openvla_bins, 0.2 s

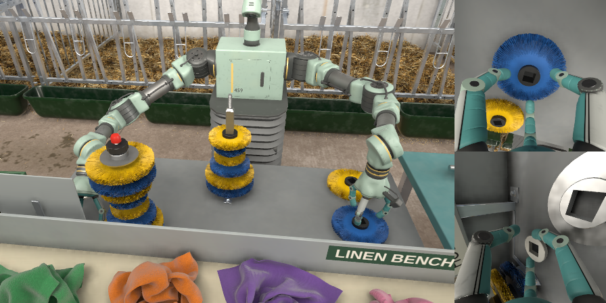R -452 225 1051, -7 98 -19, 47 20 86, 51, tips 0 -28 147, 9 6 148, -53 31 149. L 410 183 1037, 0 82 57, -62 44 -65, 74, tips 0 45 146, 39 -22 147, -39 -23 147. Base. Camera 807, 0 -82 -57

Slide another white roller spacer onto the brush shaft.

138 100 121 127 120 122 88 128 128 128 127 127 127 128 128 128 128 128 128 128 128 128 133 128 128 128 128 128 128 128 128 128 128 128 128
